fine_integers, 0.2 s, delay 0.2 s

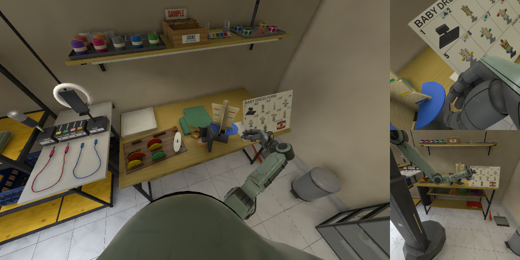R 577 -428 953, 54 68 -50, 68 -70 -22, 14, tips 19 39 149, 31 72 150, 8 73 150, -13 49 79. Base. Head -10 49. Camera 107 -14 1629, 64 -11 -76, -17 -99 0
57695,-42822,95271,-22033,-7370,-11258,1410,1920,3946,14879,3073,7247,14961,841,7287,15000,-1325,4851,7918,0,0,0,-1734,8595

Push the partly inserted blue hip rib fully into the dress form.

57592,-41996,95862,-22588,-11282,-11170,1445,1909,3888,14833,3080,7294,14936,838,7279,15002,-1325,4884,7886,-3,0,-4,-1734,8595
